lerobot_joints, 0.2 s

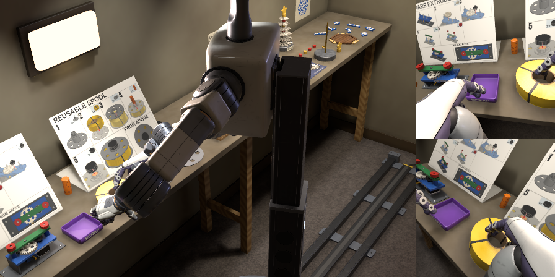R joints 9 5 -57 107 -14 -73 71, 404 106 92, 3 37 -93, 100 -8 0, 96, tips 15 -12 123, 23 106 124, 6 106 125, -10 40 66, -22 39 60. L joints 60 74 -112 122 -4 -32 117, 404 250 91, 3 -38 -93, -100 -8 0, 96, tips 15 12 123, 23 -106 124, 6 -106 125, -10 -40 66, -21 -39 59. Torso joints 875. Base. Camera -239 1426 1199, 23 -81 -54, -97 -24 -4
{"right_j1.pos": 8.9, "right_j2.pos": 5.3, "right_j3.pos": -56.8, "right_j4.pos": 107.1, "right_j5.pos": -14.4, "right_j6.pos": -73.2, "right_j7.pos": 71.3, "right_grip.pos": 100, "right_thumb_x.pos": 15.0, "right_thumb_y.pos": -12.3, "right_thumb_z.pos": 123.0, "right_index_x.pos": 23.2, "right_index_y.pos": 105.5, "right_index_z.pos": 124.3, "right_middle_x.pos": 6.1, "right_middle_y.pos": 106.3, "right_middle_z.pos": 125.3, "right_ring_x.pos": -10.2, "right_ring_y.pos": 40.2, "right_ring_z.pos": 66.4, "right_little_x.pos": -21.6, "right_little_y.pos": 39.0, "right_little_z.pos": 60.1, "left_j1.pos": 60.0, "left_j2.pos": 73.8, "left_j3.pos": -111.7, "left_j4.pos": 121.6, "left_j5.pos": -4.4, "left_j6.pos": -32.1, "left_j7.pos": 116.5, "left_grip.pos": 100, "left_thumb_x.pos": 15.1, "left_thumb_y.pos": 12.3, "left_thumb_z.pos": 123.0, "left_index_x.pos": 23.2, "left_index_y.pos": -105.6, "left_index_z.pos": 124.3, "left_middle_x.pos": 5.9, "left_middle_y.pos": -106.2, "left_middle_z.pos": 125.3, "left_ring_x.pos": -10.2, "left_ring_y.pos": -39.8, "left_ring_z.pos": 66.0, "left_little_x.pos": -21.1, "left_little_y.pos": -39.1, "left_little_z.pos": 59.3, "t1.pos": 874.9, "forward.pos": 0.0, "left.pos": 0.0, "turn_left.pos": 0.0}

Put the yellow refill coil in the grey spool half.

{"right_j1.pos": 8.8, "right_j2.pos": 5.4, "right_j3.pos": -56.9, "right_j4.pos": 107.3, "right_j5.pos": -14.6, "right_j6.pos": -73.2, "right_j7.pos": 71.4, "right_grip.pos": 100, "right_thumb_x.pos": 14.9, "right_thumb_y.pos": -12.0, "right_thumb_z.pos": 123.1, "right_index_x.pos": 22.6, "right_index_y.pos": 105.6, "right_index_z.pos": 124.3, "right_middle_x.pos": 5.4, "right_middle_y.pos": 106.3, "right_middle_z.pos": 125.3, "right_ring_x.pos": -10.2, "right_ring_y.pos": 40.3, "right_ring_z.pos": 66.5, "right_little_x.pos": -21.4, "right_little_y.pos": 39.0, "right_little_z.pos": 60.1, "left_j1.pos": 59.9, "left_j2.pos": 73.9, "left_j3.pos": -111.6, "left_j4.pos": 121.9, "left_j5.pos": -4.7, "left_j6.pos": -32.4, "left_j7.pos": 116.7, "left_grip.pos": 100, "left_thumb_x.pos": 15.1, "left_thumb_y.pos": 12.0, "left_thumb_z.pos": 123.1, "left_index_x.pos": 22.6, "left_index_y.pos": -105.7, "left_index_z.pos": 124.2, "left_middle_x.pos": 5.5, "left_middle_y.pos": -106.2, "left_middle_z.pos": 125.3, "left_ring_x.pos": -10.2, "left_ring_y.pos": -39.8, "left_ring_z.pos": 66.2, "left_little_x.pos": -20.7, "left_little_y.pos": -39.1, "left_little_z.pos": 59.3, "t1.pos": 874.8, "forward.pos": 10.0, "left.pos": 22.0, "turn_left.pos": -6.3}
